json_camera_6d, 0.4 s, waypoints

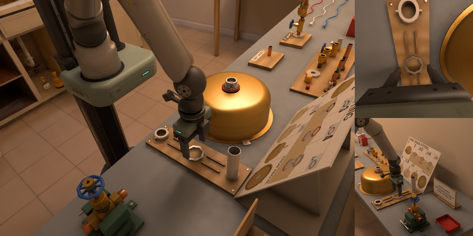R 50 82 700, 10 74 67, 63 -56 53, 70. Camera 584, -10 -74 -67
{"arm": {"position": [0.050, 0.082, 0.700], "rotation": [-0.768, -0.372, 0.522, 0.634, -0.562, 0.532], "gripper": 0.070}}

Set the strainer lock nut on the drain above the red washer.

{"arm": {"position": [0.052, 0.103, 0.718], "rotation": [-0.768, -0.371, 0.522, 0.633, -0.562, 0.532], "gripper": 0.070}}
